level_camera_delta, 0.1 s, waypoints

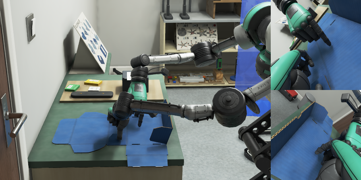R 9 656 1460, -11 99 2, 0 2 -100, 62, tips 18 -9 123, 18 92 127, 7 44 74, -10 40 66, -21 39 60. L -63 668 1355, -21 96 19, -1 19 -98, 29, tips 17 -16 107, 16 -76 107, 6 -43 74, -10 -40 66, -22 -39 60. Base. Camera 682, 0 35 94, 100 1 0

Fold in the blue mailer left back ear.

R500499500501500500503t497497501i500504499m500500500r500500500l500500500 L501501500500500501499t499499499i500500500m500500500r500500500l500500500 B500500500
